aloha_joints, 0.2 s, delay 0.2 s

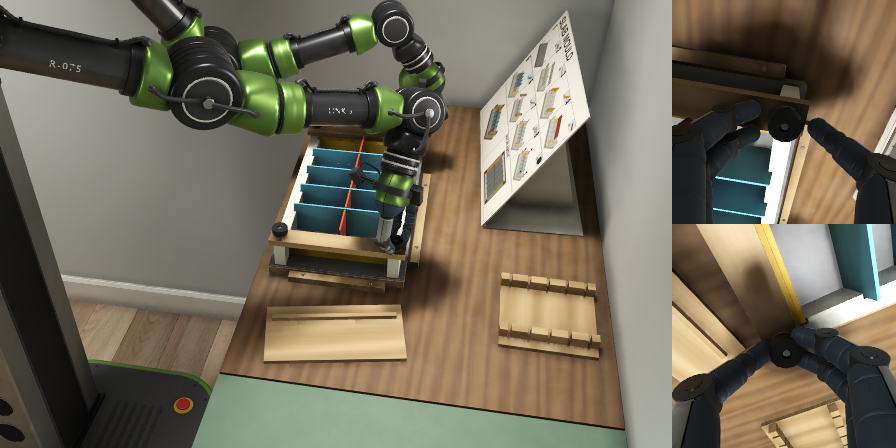R joints -28 59 19 -25 -104 -45, 655 44 957, 2 7 -100, 30 95 7, 16, tips 0 -18 145, 12 14 146, -12 16 146. L joints 18 27 78 9 -70 165, 653 396 958, -7 0 -100, 100 6 -7, 40, tips 0 29 145, 12 -28 147, -12 -28 147. Torso joints 711. Base. Camera 738 -955 1833, -14 75 -64, 98 18 0
[0.318, 0.467, 1.364, 0.156, -1.219, 2.879, 0.31, 0.000, 0.029, 0.145, 0.012, -0.028, 0.147, -0.012, -0.028, 0.147, -0.491, 1.031, 0.334, -0.436, -1.817, -0.781, 0.13, 0.000, -0.018, 0.145, 0.012, 0.014, 0.146, -0.012, 0.016, 0.146, 0.711, 0.000, 0.000, 0.000]

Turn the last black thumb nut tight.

[0.318, 0.468, 1.365, 0.155, -1.221, 2.880, 0.32, 0.000, 0.030, 0.146, 0.012, -0.028, 0.147, -0.012, -0.028, 0.147, -0.484, 1.095, 0.207, -0.401, -1.785, -0.696, 0.01, 0.000, 0.001, 0.137, 0.012, 0.001, 0.140, -0.012, -0.002, 0.138, 0.711, 0.000, 0.000, 0.000]
